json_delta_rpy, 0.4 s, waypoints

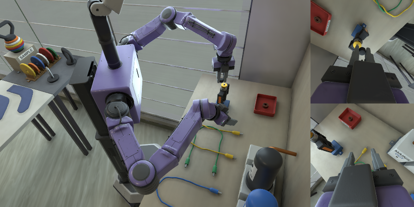R 544 -200 1025, 64 30 -71, 42 -91 0, 52. L 547 8 1074, -1 0 -100, -100 0 1, 21. Base. Camera 325 -840 1838, -10 69 -72, 99 0 -14

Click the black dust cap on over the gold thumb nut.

{"right": {"position": {"x": -0.5, "y": 0.4, "z": 0.4}}, "left": {"position": {"x": 16.1, "y": -0.6, "z": -11.1}, "rotation": {"roll": 0.0, "pitch": -0.7, "yaw": 0.0}, "grip": 0.11}}
